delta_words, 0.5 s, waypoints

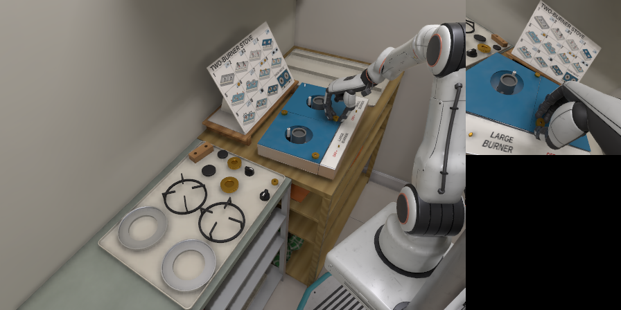R 330 846 1016, -3 100 -3, -74 -1 67, 16, tips 20 47 177, 35 83 178, 9 84 177, -15 61 80, -31 60 72. Base. Camera 942, -6 71 70, 100 8 0

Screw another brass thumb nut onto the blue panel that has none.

R left 2 down 2 near 2 cw 23 close 14t502513496i498493498m500495498r500500500l501500500 B500499500
